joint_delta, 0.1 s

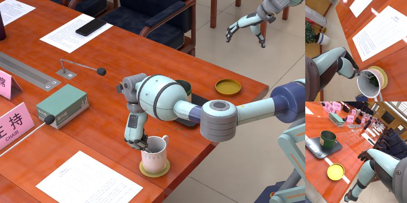R joints 100 40 -88 129 -115 82 -104, 465 -73 965, -1 0 -100, 97 26 -1, 96, tips 15 -21 117, 21 115 119, 4 116 120, -13 115 117. L joints 112 69 -117 82 85 -102 105, 471 544 898, -19 -35 -92, 19 -93 32, 0, tips 15 -38 125, 16 -55 125, 7 -45 63, -10 -43 55. Torso joints 314. Camera -331 1417 2041, 51 -59 -63, -78 -62 -5

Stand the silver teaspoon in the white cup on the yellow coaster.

Rt500499500i500500500r500499501 L500500500500500500500501t500505500i499494500m500500501r500500501
